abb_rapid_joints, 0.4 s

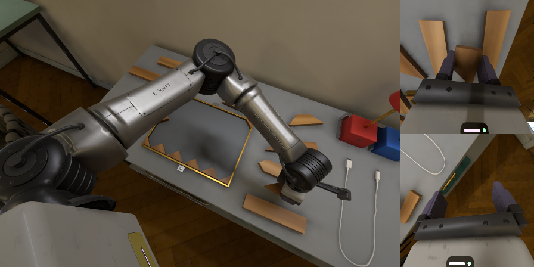R joints 20 78 -27 135 -127 78 61, 415 -385 166, 48 -7 -88, -16 -99 -1, 94. L joints 84 17 -104 101 -104 62 19, 476 -35 84, 10 -24 -97, -93 -37 -1, 48. Torso joints 282. Base. Head 56 63. Camera 195 52 651, 25 37 -89, 83 -56 0
T_ROB_R: MoveAbsJ [20.1,78.3,-26.9,134.8,-127.0,78.1,60.5], vmax, fine, tool0;
T_ROB_R: g_MoveTo 94.0;
T_ROB_L: MoveAbsJ [83.9,17.5,-103.5,101.3,-104.3,62.1,19.2], vmax, fine, tool0;
T_ROB_L: g_MoveTo 47.7;
Set_torso [282.3];
Set_base [0.0,0.0,0.0];
Set_head [55.8,63.4];

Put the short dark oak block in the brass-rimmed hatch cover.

T_ROB_R: MoveAbsJ [20.1,78.2,-27.0,134.8,-127.2,78.1,60.6], vmax, fine, tool0;
T_ROB_L: MoveAbsJ [84.9,24.0,-104.7,106.7,-96.1,61.0,-14.2], vmax, fine, tool0;
T_ROB_L: g_MoveTo 37.8;
Set_base [0.1,0.1,0.0];
